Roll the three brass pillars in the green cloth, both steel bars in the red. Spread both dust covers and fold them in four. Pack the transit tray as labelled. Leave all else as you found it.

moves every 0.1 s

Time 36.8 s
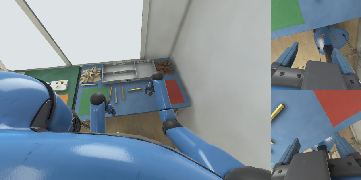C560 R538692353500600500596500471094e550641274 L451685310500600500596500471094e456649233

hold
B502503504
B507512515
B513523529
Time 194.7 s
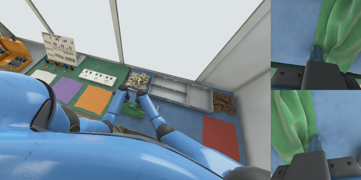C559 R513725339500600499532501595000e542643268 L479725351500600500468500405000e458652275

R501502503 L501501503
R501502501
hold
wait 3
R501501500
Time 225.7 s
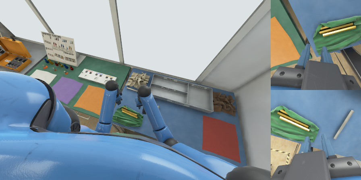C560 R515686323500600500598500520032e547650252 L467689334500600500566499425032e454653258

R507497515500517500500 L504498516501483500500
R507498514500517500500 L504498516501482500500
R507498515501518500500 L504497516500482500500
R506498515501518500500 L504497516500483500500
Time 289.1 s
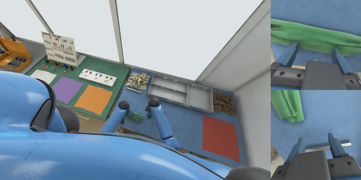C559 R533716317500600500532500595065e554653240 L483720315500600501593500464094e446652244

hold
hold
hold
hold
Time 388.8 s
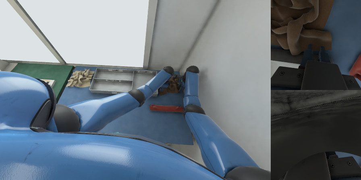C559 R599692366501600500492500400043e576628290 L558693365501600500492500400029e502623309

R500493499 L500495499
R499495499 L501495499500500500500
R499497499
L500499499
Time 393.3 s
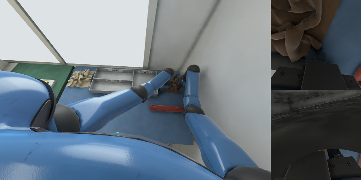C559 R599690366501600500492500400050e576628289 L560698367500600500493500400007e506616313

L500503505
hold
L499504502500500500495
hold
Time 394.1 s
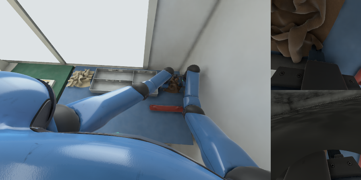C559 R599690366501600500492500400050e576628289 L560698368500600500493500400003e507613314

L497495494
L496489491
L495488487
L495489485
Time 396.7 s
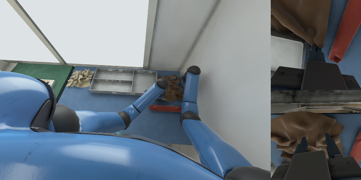C560 R594685362500600506511506401050e572635282 L542689342501600510493510401003e482645285

R493499494500494499500 L478499494501500500500
R493500494500494500500 L478499493502500500500
R493500494500495500500 L478499493
R494499494500495500500 L478499494501500500500
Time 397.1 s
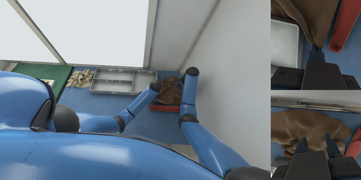C560 R591684359500600506519506402050e571637279 L533688339501599512493512401003e475649279

R494499494501495500500 L478500494501500500500
R494499495501495500500 L481500494502500501500
R495499496500496499500 L484499495
R497500497 L489499497
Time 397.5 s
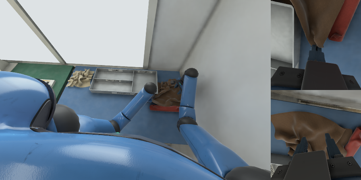C559 R589684357500600507526507404050e569639277 L524688337501599514493514401003e469651275

R498500498500499500500 L494500498
L498500499
hold
hold
hold
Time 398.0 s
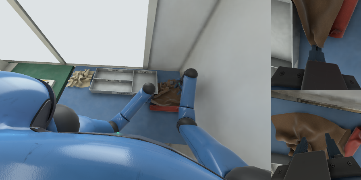C560 R588684357500600507527507404050e569639276 L523688336501599514493514401003e468651274

hold
R501501496499502500496
R502504491499505500476
R503507484498509501500
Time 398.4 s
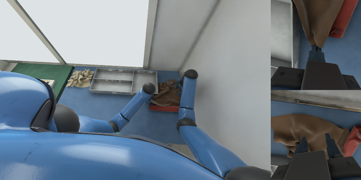C560 R589685354500600506522506403050e569640275 L523688336501599514493514401003e468651274

R505510478497512501460
R506512475497514501461
R505512476497514501468
R504513481497511500500
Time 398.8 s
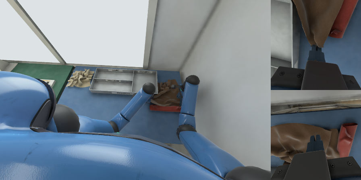C559 R591691344499600501502501400000e569644268 L523688336501599514493514401003e468651274

R503514487498508500500
R501514493
R500512497500501500500
R500508499
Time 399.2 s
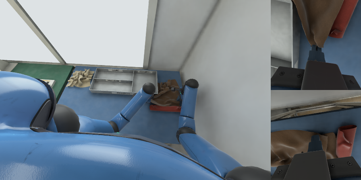C560 R592696341500600500496500400000e568645265 L523688336501599514493514401003e468651274

R500506499
hold
hold
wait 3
R500500500
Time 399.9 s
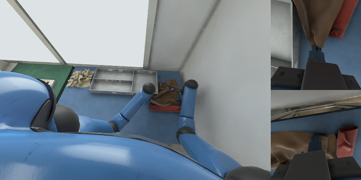C560 R592697341500600500496500400000e568646264 L523688336501599514493514401003e468651274

R500501500
R500501500
R500501500
R500502500
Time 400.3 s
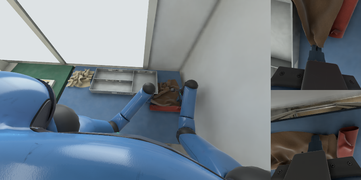C560 R592698341500600500496500400000e568645264 L523688336501599514493514401003e468651274

hold
R500502502
R499502504
R499502507
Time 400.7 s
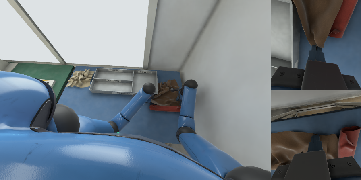C559 R592698342500600500496500400000e569645266 L523688336501599514493514401003e468651274

R499502511
R498501514
R498501515
R498501516
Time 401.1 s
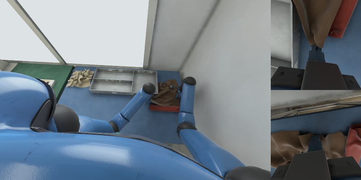C559 R591698348500600500496500400000e569643270 L523688336501599514493514401003e468651274

R498501515
R498501515
R498501516
R498501515
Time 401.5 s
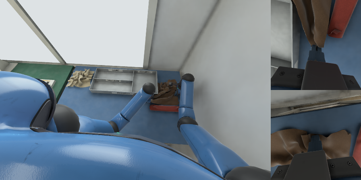C559 R590698355500600500496500400000e570639277 L523688336501599514493514401003e468651274

R498501513
R498501510
R499501506
R500501503
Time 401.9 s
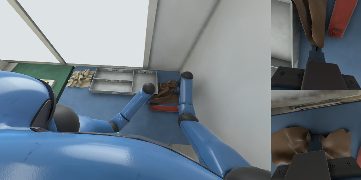C559 R590698359500600500496500400000e570636281 L523688336501599514493514401003e468651274

hold
hold
R500499500
R500497500
R500493498
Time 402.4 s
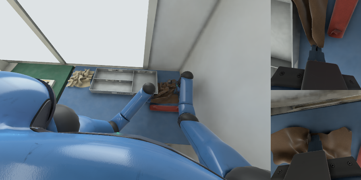C560 R589697359500600500496500400000e570636281 L523688336501599514493514401003e468651274

R499489494500500500521
R498486487
R497485481500500500540
R496486475499500500540
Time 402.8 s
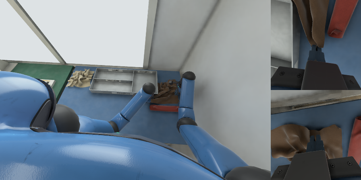C560 R588691352500600501497501400011e569640276 L523688336501599514493514401003e468651274

R496487473499500500540
R497491479500500500535
R498494487
R499497493
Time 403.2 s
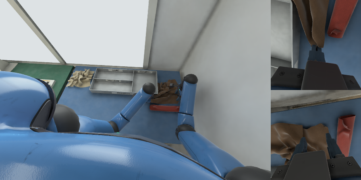C559 R587688344500600501497501400054e568644268 L523688336501599514493514401003e468651274

hold
hold
hold
R502505499500501500500
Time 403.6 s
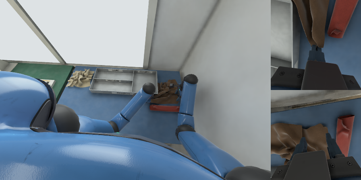C560 R587688344500600500496500400054e568644268 L523688336501599514493514401003e468651274

R503510497500502500500
R505515496500502500500
R505518497500502500500
R503516497
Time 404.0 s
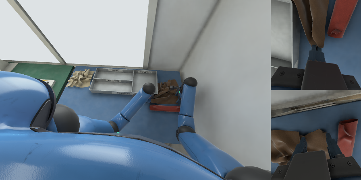C560 R589695343500600500493500400054e568645266 L523688336501599514493514401003e468651274

R501512498
R500508500
R500504500
hold
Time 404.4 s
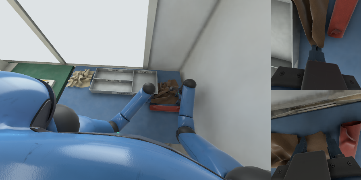C560 R589698342500600500493500400054e568645266 L523688336501599514493514401003e468651274

hold
R500500500
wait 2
R500501500
R500503500
R500503500
R500504500
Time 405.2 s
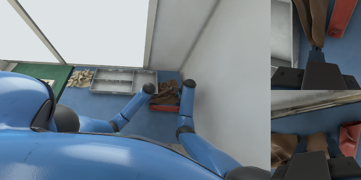C559 R590698343500600500493500400054e568645266 L523688336501599514493514401003e468651274

hold
R500503500
hold
R500504500500500500495
R500504501
R500503502500500500490
R500503503 L500500501
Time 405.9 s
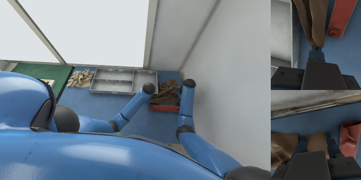C559 R590698343500600500493500400046e568645267 L523688336501599514493514401003e468651274

R501504503500500500493
R500504503
R500504502500500500495
R500504503
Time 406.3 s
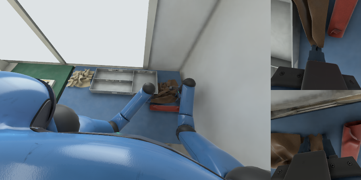C559 R590698345500600500493500400035e568644268 L523688336501599514493514401003e468651274

R500504503500500500494
R500504503
R500504503500500500495
R500504503
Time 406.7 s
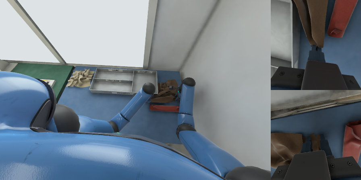C559 R590698346500600500493500400024e569644269 L523688336501599514493514401003e468651274

R500504503500500501494
R500504503
R500504502500500500495
R500504503
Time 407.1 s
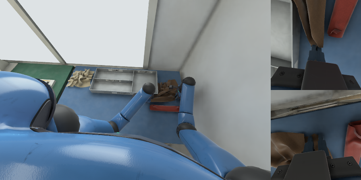C559 R590698347500600500493500400015e569643270 L523688336501599514493514401003e468651274

R500505503500500500492
R500505505500500500492
R500504505
R500504504
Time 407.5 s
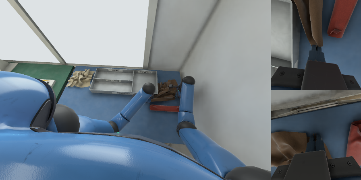C559 R590698349500600500493500400006e569642272 L523688336501599514493514401003e468651274

hold
hold
R500505500
hold
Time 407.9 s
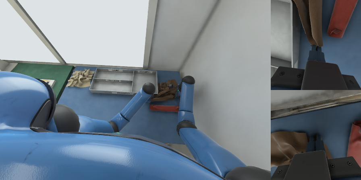C559 R590698349500600500493500400006e569642272 L523688336501599514493514401003e468651274

hold
R500502499501500500500 L501500502
R500499499502500500500 L501500504
R500493499504500500495 L502500506
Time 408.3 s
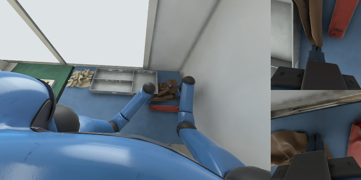C560 R590698349500600501493501400005e569642271 L523688337501599514493514401003e468651274

R499486499506500500500 L502500508
R499483498507500500500 L502499508
R499483498506501499500 L502499508501500499500
R499487499505501499500 L502500506
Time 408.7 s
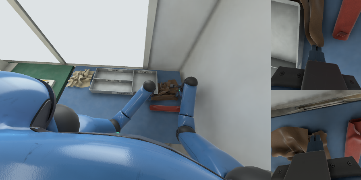C559 R590691348501599511493511401002e568645266 L524688341501599514493514401003e470651277

R499493500503500500500 L501500504
R500497500 L501500502
hold
hold
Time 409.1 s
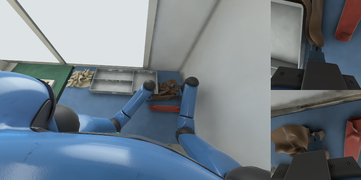C560 R589689348501599513493514401002e567646264 L524688341501599514493514401003e470650277

hold
hold
R500498500 L500498500
R500492500e500493499 L500492500e501492501
R500485500e500484499 L500485500e500484500
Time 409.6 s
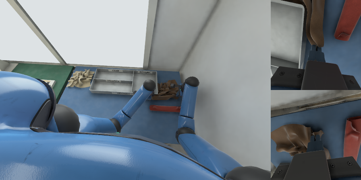C560 R589689348501599514493514401002e567647264 L524687341501599514493514401003e470652277

R500479500e500479499 L500478500e500479500
R500474499e500479500 L499474499e501479501
R500474499e500480500 L499474499e501479501
R500478500e500480500 L500479500e501480501
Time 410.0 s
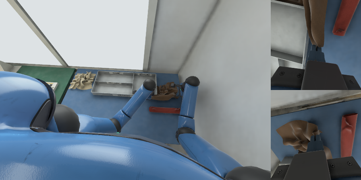C559 R590687348501599514493514401002e568647265 L524686342501599514493514401003e471651277

R500481501e500480500 L500482500e501480501
R500481500e500480499 L500481500e500480500
R499479500e500480499 L500479500e500479500
R499479500e500480499 L500479500e500479500
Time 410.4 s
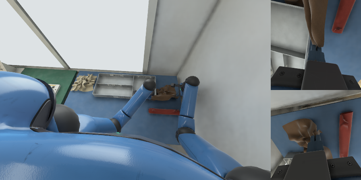C560 R589687348501599514493514401002e568647265 L524686341501599514493514401003e470651277

R500482500e500480499 L500482500e500480500
R500488500e500482498 L500488500e499481499
R500495499
hold
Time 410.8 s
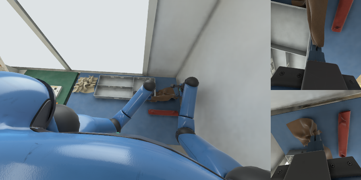C559 R589690348501599513493513401002e568645265 L524688342501599514493514401003e470650277

R500500500
hold
hold
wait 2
R500497500502500500500 L500497500501500500500
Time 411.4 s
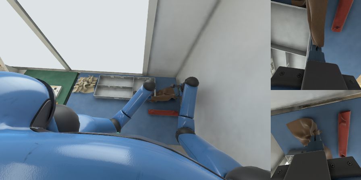C560 R589689348501599513493514401002e567646265 L524688342501599514493514401003e470650277

R500494500503500500500 L500494501502500500500
R500490499504500500500 L499490501504500500500
R500485499506500499500 L499486502506500500500
R499480498509500499500 L500481503509500500500
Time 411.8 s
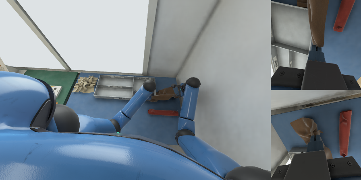C560 R589685348501598520493520402002e567647262 L524684342502598520493520402003e470651276

R499476498510500499500 L500477504510500500500
R500474498511500499500 L500475505511500499500
R499473499512500499500 L500474505512500499500
R499472499512500499500 L500473505512500500500
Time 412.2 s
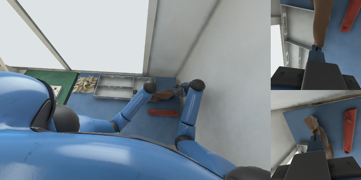C559 R589674347503593536493536407002e566649255 L524673344503593536494536407003e469651274

R499472499512500499500 L500473505512500500500
R499472499511499499500 L499473506511500499500
R499472498510500500500 L499472505511501499500
R500471498510500500500 L500472504510500499500
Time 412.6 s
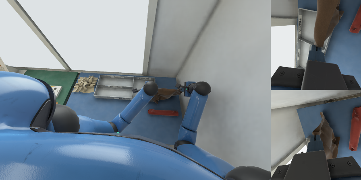C560 R589661347504586551494552415002e565651251 L524661347504586551493551415003e469651272

R500472498510500499500 L500472504509500500500
R499472498509500499500 L499472504509500500500
R499472498508500500500 L499472503508500499500
R499473498507500500500 L499473503508500499500
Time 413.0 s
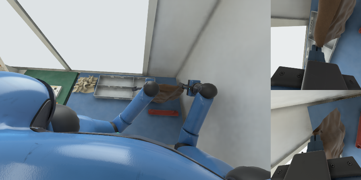C560 R588649346504578563494563422002e564651249 L524649348505578562494562422003e471651273

R499475498507500499500 L499475503507500500500
R499479498506500499500 L499479503506500500500
R500483498505500500500 L500483502505500500500
R500488499503500500500 L500488501504500500500
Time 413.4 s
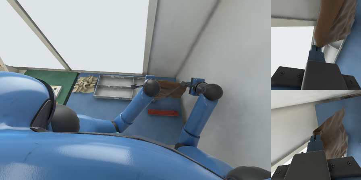C560 R588639345505572570495570428002e565651249 L524639349505572569494569428003e473651274

R500493500502500500500 L500492501
R500496500
hold
hold
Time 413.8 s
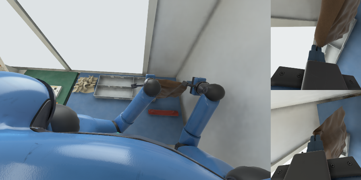C560 R588637345505571571495571430002e565651249 L524637350505571570494570429003e473650274

hold
hold
hold
hold
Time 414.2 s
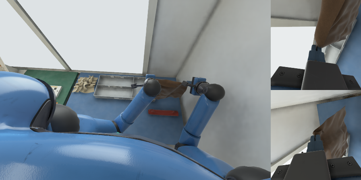C560 R588638345505571571495571430002e565651249 L524637350505571570494570429003e473650274

hold
hold
hold
hold
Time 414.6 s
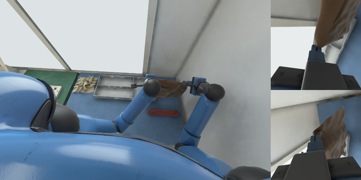C560 R588638345505571571495571430002e565651249 L524637350505571570494570429003e473650274

hold
hold
hold
hold
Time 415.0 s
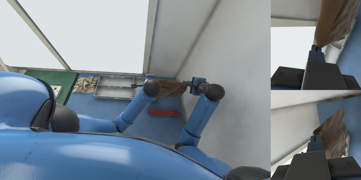C560 R588638345505571571495571430002e565651249 L524637350505571570494570429003e473650274

hold
hold
hold
hold
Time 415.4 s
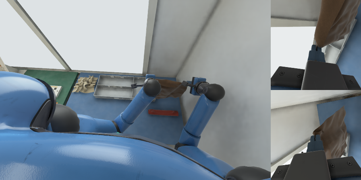C560 R588638345505571571495571430002e565651249 L524637350505571570494570429003e473650274

hold
hold
hold
hold
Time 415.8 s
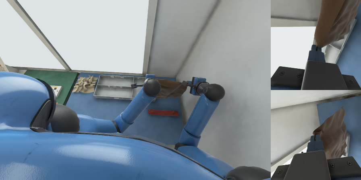C560 R588638345505571571495571430002e565651249 L524637350505571570494570429003e473650274

hold
hold
hold
B497503505
B489510517
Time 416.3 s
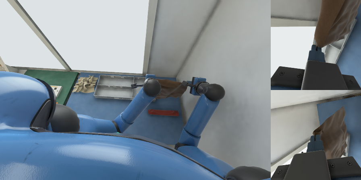C560 R588638345505571571495571430002e564651249 L523638350505571570494570429003e473650274

L498499499 B479518532
L494498497501500499500 B471524543
L491497496 B467527548
B467527548
